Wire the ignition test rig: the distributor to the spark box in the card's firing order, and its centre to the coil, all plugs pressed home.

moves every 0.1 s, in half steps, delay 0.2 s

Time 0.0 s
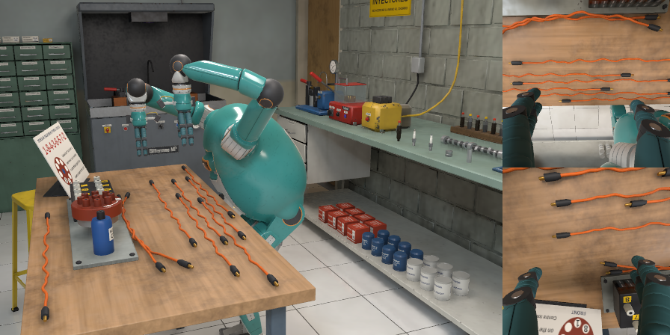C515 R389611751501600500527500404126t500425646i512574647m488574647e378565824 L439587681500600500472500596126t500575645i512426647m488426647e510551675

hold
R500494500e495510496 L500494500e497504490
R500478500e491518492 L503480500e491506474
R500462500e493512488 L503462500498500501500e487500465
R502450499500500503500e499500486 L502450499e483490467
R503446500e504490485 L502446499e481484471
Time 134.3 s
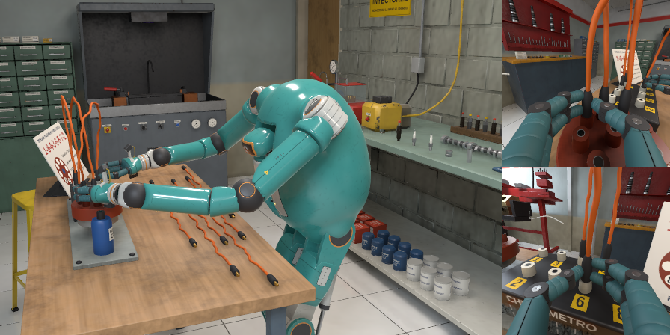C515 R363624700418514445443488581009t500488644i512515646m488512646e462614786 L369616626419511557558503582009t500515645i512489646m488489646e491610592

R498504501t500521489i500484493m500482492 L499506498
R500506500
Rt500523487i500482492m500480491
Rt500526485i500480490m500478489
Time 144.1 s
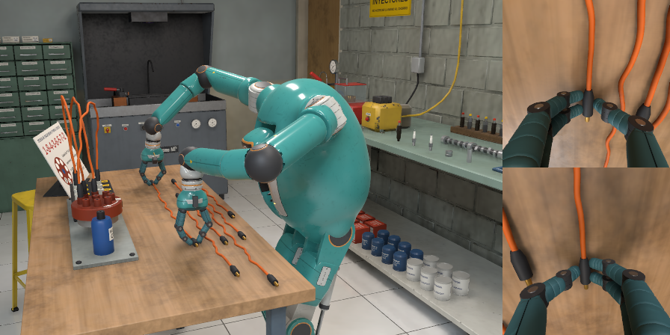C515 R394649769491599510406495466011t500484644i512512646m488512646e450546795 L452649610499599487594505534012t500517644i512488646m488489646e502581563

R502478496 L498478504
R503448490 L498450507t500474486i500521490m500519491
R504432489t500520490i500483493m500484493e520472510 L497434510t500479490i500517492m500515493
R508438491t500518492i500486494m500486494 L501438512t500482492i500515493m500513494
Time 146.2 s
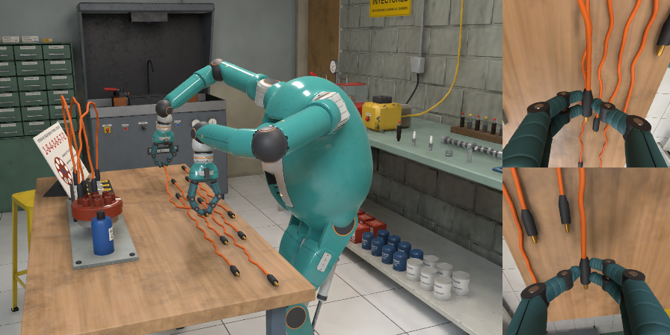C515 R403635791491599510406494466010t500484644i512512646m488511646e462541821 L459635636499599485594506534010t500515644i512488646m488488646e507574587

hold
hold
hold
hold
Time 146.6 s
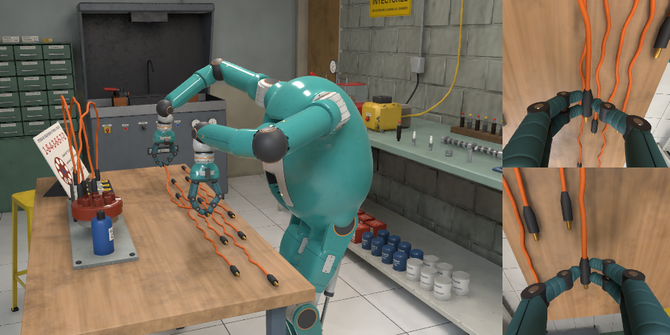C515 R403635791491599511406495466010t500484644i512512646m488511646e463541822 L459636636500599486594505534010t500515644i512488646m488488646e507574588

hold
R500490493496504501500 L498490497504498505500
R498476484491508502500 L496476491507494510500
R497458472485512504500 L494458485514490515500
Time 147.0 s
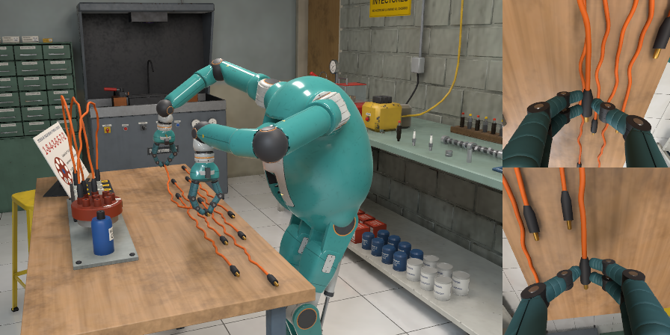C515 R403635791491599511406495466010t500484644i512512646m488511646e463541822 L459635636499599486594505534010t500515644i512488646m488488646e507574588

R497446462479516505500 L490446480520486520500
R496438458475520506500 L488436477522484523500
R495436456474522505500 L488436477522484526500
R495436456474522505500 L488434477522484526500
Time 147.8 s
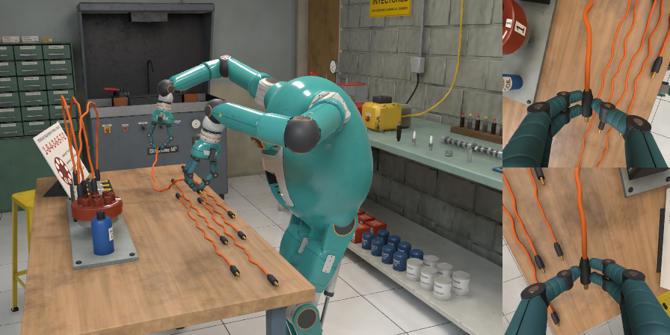C515 R401612775483597483402482495010t500484644i512512646m488511646e470538827 L454612629470595509581521555010t500515644i512488646m488488646e528565576

R497436455474520505500 L486436478522484526500e560472488
R497434455472520506500 L486436478523484528500
R496436454473522507500 L488436477525484527500
R496438454475522506500 L488438477523484525500
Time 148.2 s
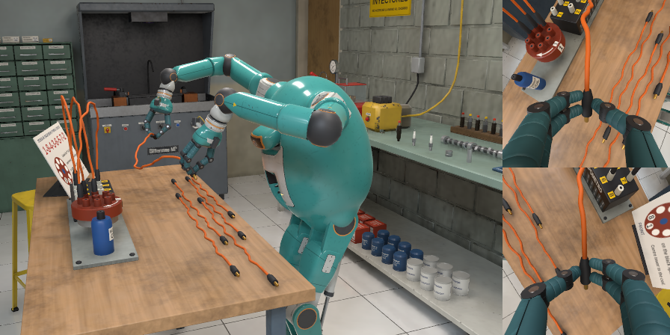C515 R400598765475592468403479515010t500484644i512512646m488511646e474536829 L451598624450585519568525569010t500515644i512488646m488488646e541560572

R496436454474520505500 L485436479522484526500
R496444448474520505500 L482444489521482525500
R496452438475522506500 L478454497521482525500
R498468420478524507500 L467470509519480523500
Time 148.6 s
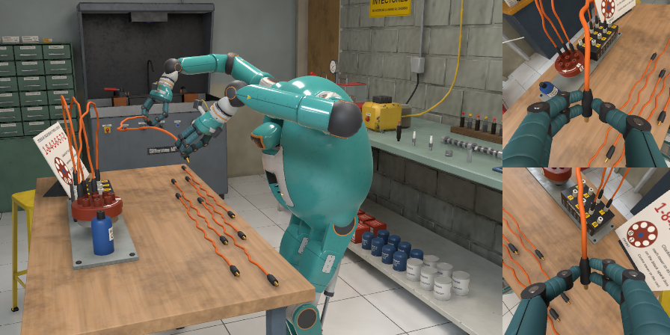C515 R399583754465583456408480534010t500484644i512512646m488511646e476535829 L447583619432569525554524581010t500515644i512488646m488488646e553555572

R500482403478526507500e469482471 L458484524518478521500
R500490396479526505500e457476459 L452492533520478520500
R502490394479528505500 L453492537520478520500
R503490393478528504500 L451492538517476520500
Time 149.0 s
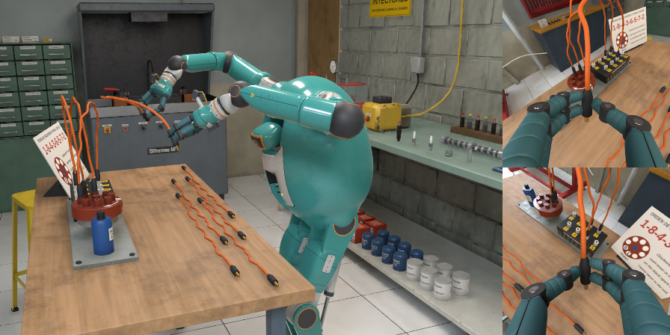C515 R398576737453573450417483554010t500484644i512512646m488511646e471533826 L440576621418553522537520591010t500515644i512488646m488488646e552557571

R504490390476528505500 L451492538517476520500
R501492390478528504500 L450494537518476521500t500481491i500516493m500515493
R500494393479528505500 L448494534518476521500t500478489i500519492m500517492
R489502404479524508500 L446502525514478519500t500475487i500521490m500519491e431564541
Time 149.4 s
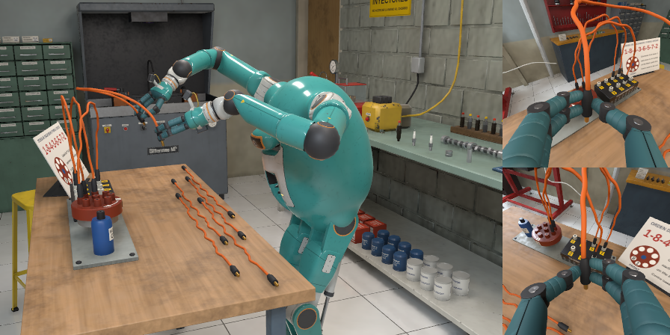C515 R398573713440563451431490571010t500484644i512512646m488511646e459528812 L429574629408537513518511598010t500515644i512488646m488488646e536571574

R478516419481520511500t500518492e437552422 L446512515512484516500t500474486m500520490
R458536444484516515500t500520490i500483492m500483492e437606445 L444528499507490512500
R442556466486512518500t500524487i500480490m500480490e448632466 L440546482502496509500t500476487m500519491
R431566477487508522500t500525487i500479490m500479490e465638476 L435552473499498508500t500479489i500519491m500517492
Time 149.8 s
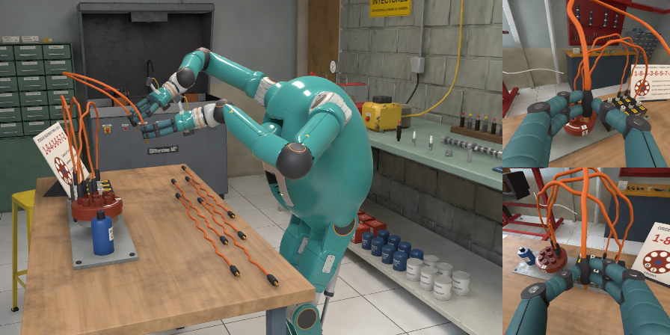C515 R396574692428552454445498583010t500484644i512512646m488511646e445531793 L417574635403523502502501600009t500515644i512488646m488489645e522585582

R426568478488506524500e479636475 L436554468499500508500t500476488i500521490m500519491
R425572479489508526500e490634470 L436556468498500507500t500475486i500522489m500520490
R423576480489508526500e501634464 L433560467499500506500
R423576480489506526500e512634459 L433560467499500506500
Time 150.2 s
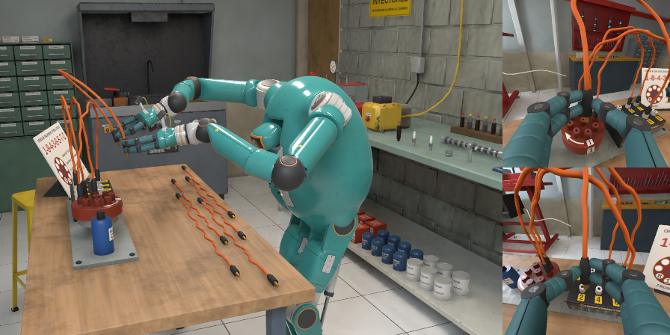C515 R382587684419537455451500587009t500485644i512512646m488511646e436560786 L403584630401517500500501600009t500515644i512488646m488489646e519594587

R425572479489506526500e523630451 L435556469498500507500t500475487
R436566480491506519500e528610447 L441550477499500506500
R445556483495504514500e528582447 L449544485
R454544484e523556453 L457538492500498503500
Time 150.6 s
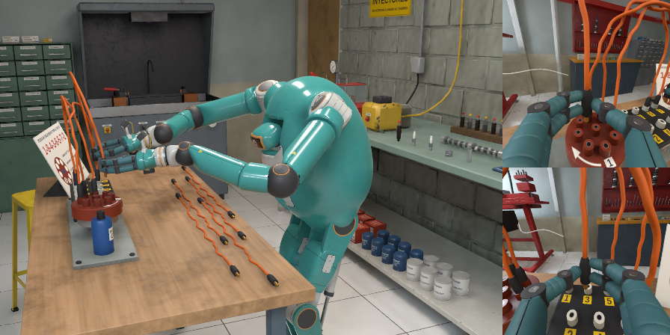C515 R365602679411518457456499590009t500485644i512512646m488511646e438588776 L388598623401513500501502600009t500515644i512488646m488489645e514601593

R464538485e518540457 L463534497t500479490i500519491m500517492
R474528489e513526468 L473526500t500483492i500516493m500514494
R482516493t500524488i500480490m500480490e511516477 L480514500500500500500
R490510497t500518492i500484493m500485493 L490508500
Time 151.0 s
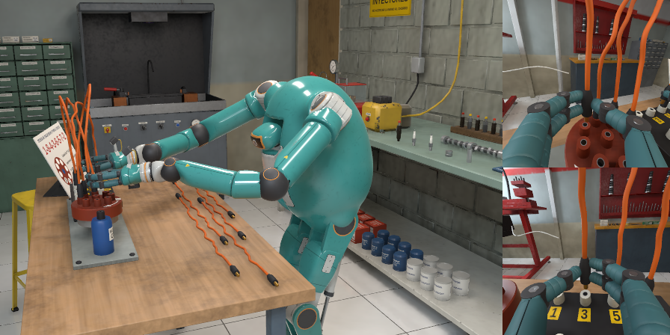C515 R355613675410512458458499591009t500485644i512512646m488511646e443602765 L378607621401511500500502600009t500515644i512488646m488488646e508605600

Rt500517493i500485494m500486494
hold
hold
hold
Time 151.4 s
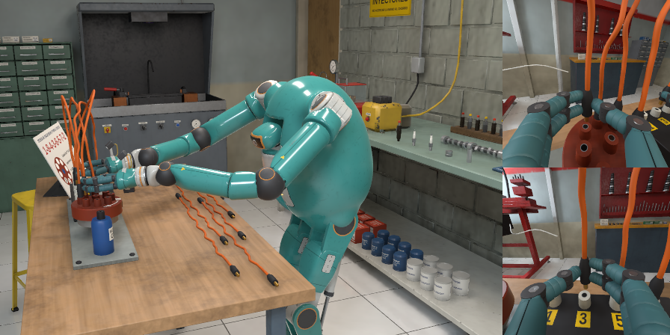C515 R352615674410511458458499591010t500484644i512512646m488511646e445604762 L376609621401511500500502600010t500515644i512488646m488488646e506605603

hold
hold
R499498498 L499498498
hold
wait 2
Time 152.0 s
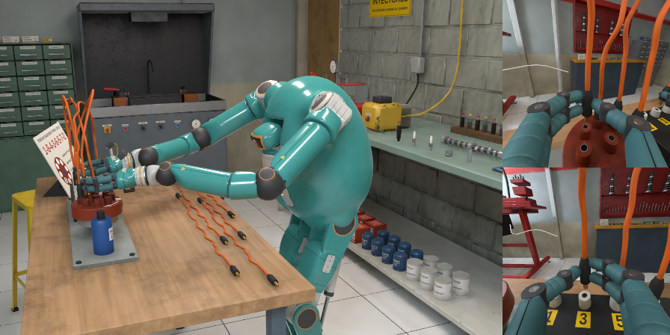C515 R352615674410511458458499591010t500484645i512511646m488511646e445604762 L376608620401511500500502600010t500515644i512488646m488488646e506605603

hold
Re512522493
Re524538485
Re526538481
Re525534479
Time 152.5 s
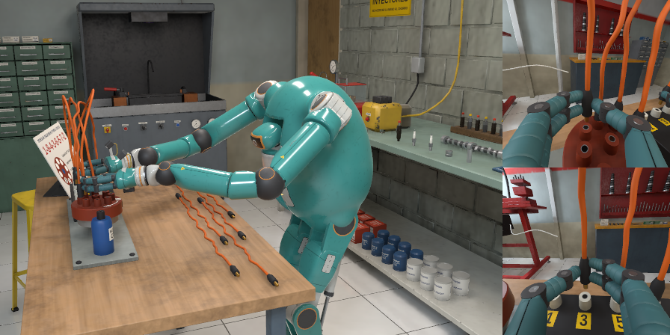C515 R352615674410512458458499591010t500484645i512511646m488511646e446606761 L375609620401511500500502600010t500515644i512488646m488488646e506605603

Re526532478
Re527530475
hold
Re508510491
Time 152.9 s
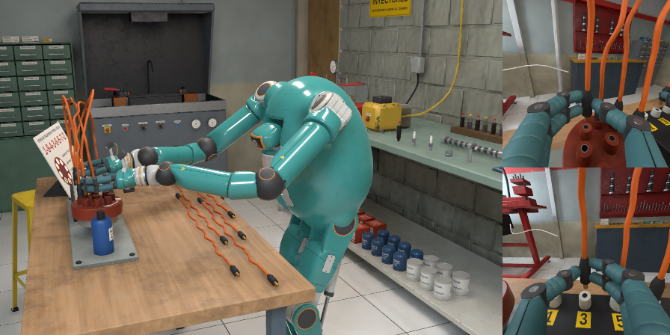C515 R352615674410511458458499591010t500484645i512511646m488511646e451614757 L375608620401511500500502600010t500515644i512488646m488488646e506605603

hold
R502502499
hold
hold
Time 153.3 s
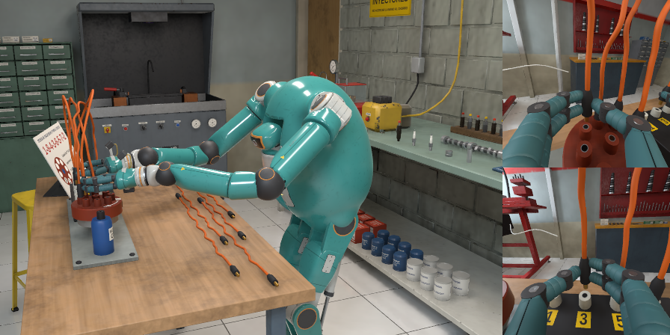C515 R352615674410511458458499591010t500484645i512511646m488511646e454616755 L376609620401511500500502600010t500515644i512488646m488488646e506605603

R503506500502500499500 L503504500
R506514498503500498500 L504512499499500498500
R505518496 L503516500
R499516496 L499514498
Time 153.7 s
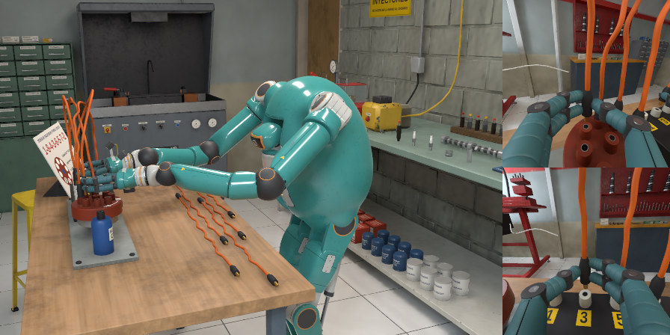C515 R353616674410512458458498591010t500484645i512511646m488511646e454616755 L376609620401511500500502600010t500515644i512488646m488488646e506605603

R496514498 L496514501
R496512498 L494514499
R497516500 L497516500
R500518500 L500518500
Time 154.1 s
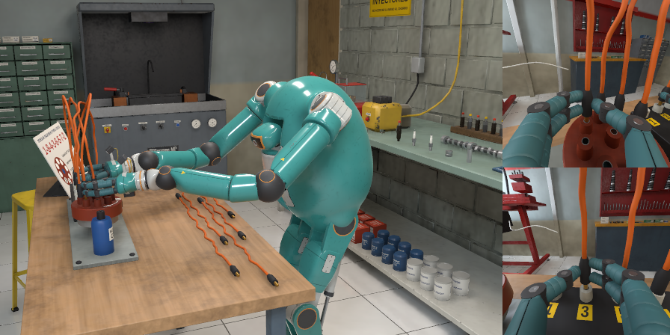C515 R353619674410513458458498591010t500484645i512511646m488511646e455617753 L375612620401511500500503600010t500515644i512488646m488488646e507607604

R500516500500500497500t500519491i500485493 L500518500t500480491i500518492m500516493
Rt500522489i500483491m500483492 Lt500478489i500520490m500518491
Rt500524488i500480491m500481491 Lt500475487i500522489m500520490
Rt500526486i500479490m500480490
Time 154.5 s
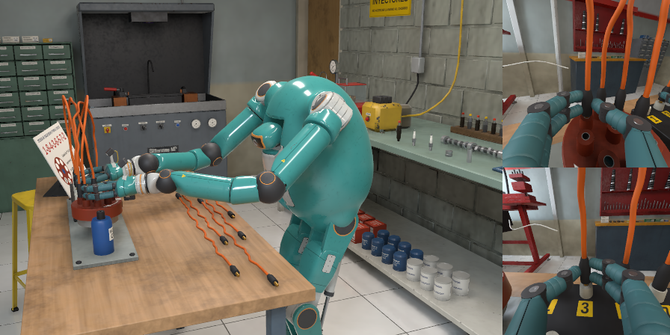C515 R353621674410513458458498591010t500484645i512511646m488511646e456618752 L376614620401511500500503600010t500515644i512488646m488488646e507608605

hold
R498512501 L499512498
R498518501t500525487m500479490 L500518500
R498524501 L498524501
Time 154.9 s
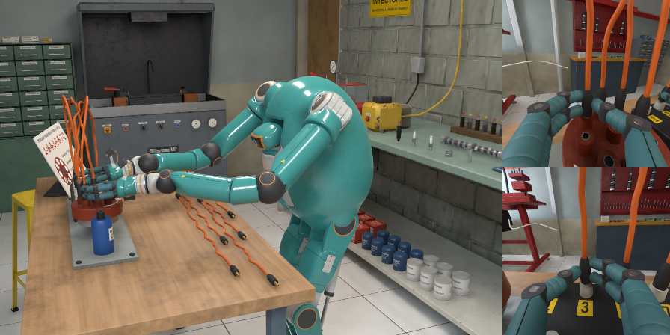C515 R353622673410513458458498591009t500485644i512512646m488511646e456618752 L375615620401511500500503600009t500515644i512488646m488489645e507609605

R498530501 L497530500
R497534500 L497534500
R497538500e515516486 L497536500
R496540501 L496534498
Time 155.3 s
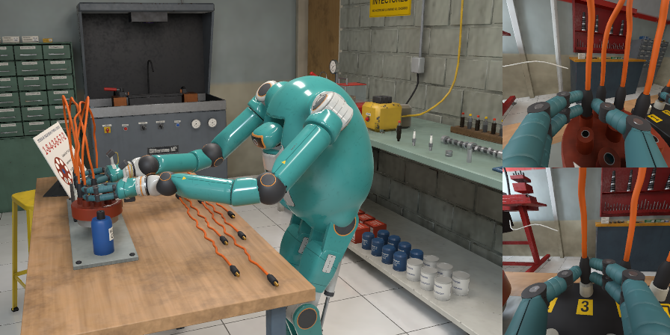C515 R353622673410511458458498591009t500485644i512512646m488511646e457618752 L376616621401510500501503600009t500515644i512488646m488489645e507610607

R497536500 L496538498t500474486
R497538500 L496538498501498494500
hold
R497520502 L496522498
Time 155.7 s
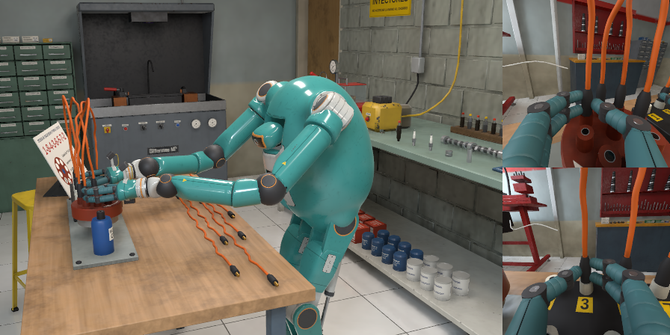C515 R353623673410511458457498590009t500486644i512512646m488511646e458620749 L376616621400509500501503600009t500515644i512488646m488488645e507611608

R498500501 L499502498
R498492501 L499494498
R498492501 L499494498
R498496501 L500498500e500488497
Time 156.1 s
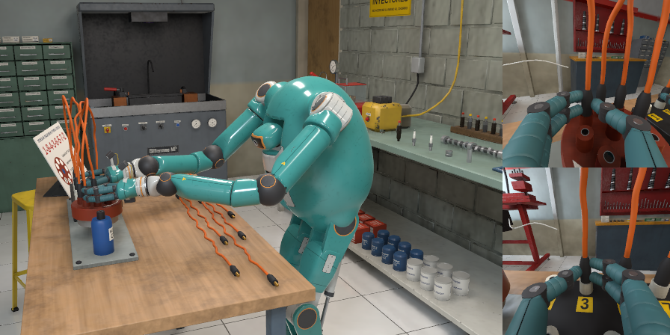C515 R353623674410513458458498591009t500486644i512512646m488511646e458620750 L376616621401511500500503600009t500515644i512488646m488488645e507611607

R500502500t500521489i500481491m500482492 L500504500t500475486i500521490m500519491
R500504500t500519491i500483493m500484493 L500506500t500480491i500516493m500515494
Rt500522489i500481491m500482492 Lt500481491m500514494
Rt500525486i500479489m500480490 Lt500482492i500515494m500513495
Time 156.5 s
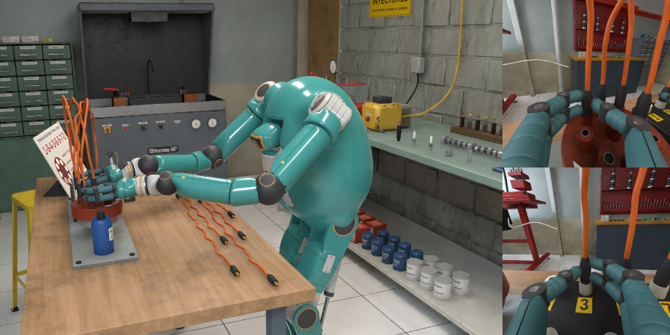C515 R353623674410513458458498591009t500485644i512512646m488511646e457620751 L375616620401511499500503600009t500515644i512488646m488488645e507609606

Lm500513494
Rt500523488i500481491m500481491 Lt500483492i500514494m500512495
Rt500511496i500491497m500491497 Lt500492497i500506498m500506498
Rt500499500i500501500m500501500 Lt500501500i500499500m500499500
Rt500498500i500502500m500502500 Lt500502500i500498500m500498500
Rt500497500i500503500m500503500 Lt500503500i500497500m500497500
